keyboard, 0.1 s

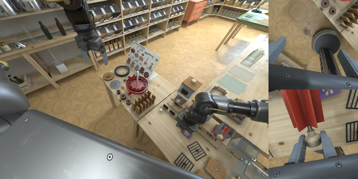R 303 670 195, 0 100 0, 63 0 -78, 30. L -204 324 442, 0 100 0, 95 0 -33, 110. Base. Camera 832, 0 80 60, 100 0 0

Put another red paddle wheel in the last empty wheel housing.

R> d19 r12 w6 x9
